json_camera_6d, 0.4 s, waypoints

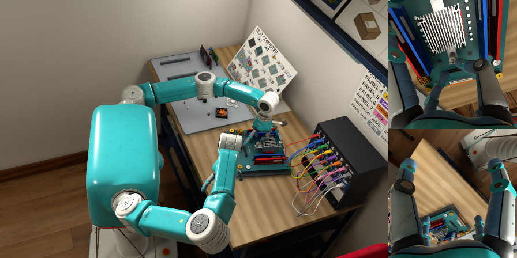R 102 195 1304, -5 68 73, -35 -70 62, 126, tips 0 -73 123, 72 0 123, 0 72 123, -72 0 123. L 292 38 1639, -4 69 73, 58 61 -54, 18, tips 0 15 123, 97 0 108, 0 -16 123, -93 0 111. Base. Camera 1326, 5 -68 -73
{"right": {"position": [0.102, 0.195, 1.304], "rotation": [-0.935, 0.223, -0.275, -0.350, -0.699, 0.624], "gripper": 0.126, "thumb": [0.000, -0.073, 0.123], "index": [0.072, 0.000, 0.123], "middle": [0.000, 0.072, 0.123], "ring": [-0.072, 0.000, 0.123]}, "left": {"position": [0.292, 0.038, 1.639], "rotation": [0.814, -0.399, 0.422, 0.579, 0.609, -0.542], "gripper": 0.018, "thumb": [0.000, 0.015, 0.123], "index": [0.097, 0.000, 0.108], "middle": [0.000, -0.016, 0.123], "ring": [-0.093, 0.000, 0.111]}, "base": [0.000, 0.000, 0.000]}

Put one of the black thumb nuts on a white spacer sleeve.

{"right": {"position": [0.102, 0.195, 1.304], "rotation": [-0.935, 0.223, -0.275, -0.350, -0.699, 0.624], "gripper": 0.126, "thumb": [0.000, -0.073, 0.123], "index": [0.072, 0.000, 0.123], "middle": [0.000, 0.072, 0.123], "ring": [-0.072, 0.000, 0.123]}, "left": {"position": [0.292, 0.035, 1.636], "rotation": [0.815, -0.398, 0.422, 0.579, 0.609, -0.543], "gripper": 0.018, "thumb": [0.000, 0.015, 0.123], "index": [0.097, 0.000, 0.108], "middle": [0.000, -0.016, 0.122], "ring": [-0.094, 0.000, 0.110]}, "base": [0.000, 0.000, 0.000]}
